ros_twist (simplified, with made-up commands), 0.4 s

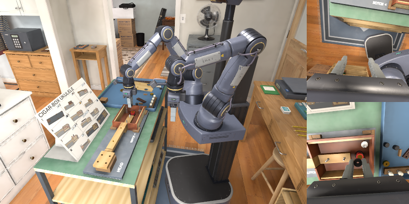R 485 -53 954, 0 0 -100, -33 -94 1, 21. L 301 330 1116, 0 0 -100, -30 -96 0, 58. Base. Camera 479 1031 1606, -11 -85 -51, -99 14 -2

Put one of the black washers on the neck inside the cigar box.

right_twist: {linear: {x: 0.053, y: 0.190, z: -0.020}, angular: {x: 0.00, y: 0.00, z: 0.00}}
right_gripper: {position: 0.000}
left_twist: {linear: {x: 0.000, y: 0.000, z: 0.000}, angular: {x: 0.00, y: 0.00, z: 0.00}}
left_gripper: {position: 0.058}
cmd_vel: {linear: {x: 0.000, y: 0.000}, angular: {z: 0.000}}
